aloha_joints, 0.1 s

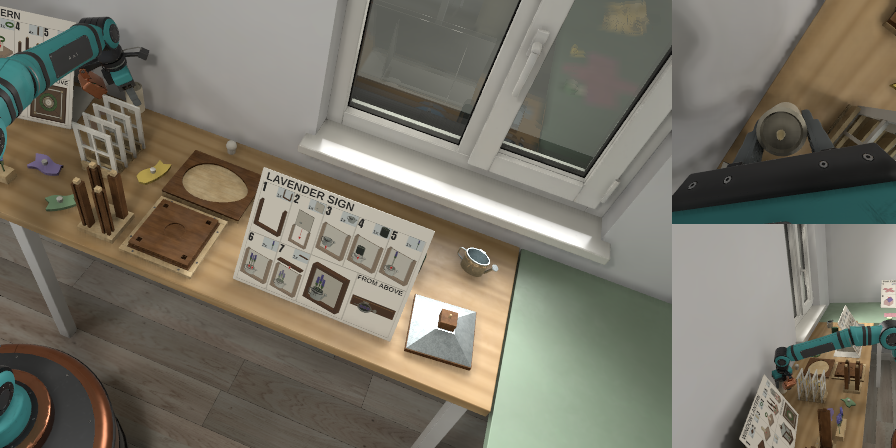R joints -7 23 82 -15 65 -121, 919 48 850, 20 -21 -96, -73 -68 0, 49. Base. Camera -259 -740 1953, 65 6 -76, 27 -95 15
[-0.116, 0.402, 1.434, -0.260, 1.137, -2.116, 0.44, 0.000, 0.000, 0.000]

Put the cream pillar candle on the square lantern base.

[-0.116, 0.386, 1.317, -0.247, 1.266, -2.150, 0.35, 0.000, 0.000, 0.000]
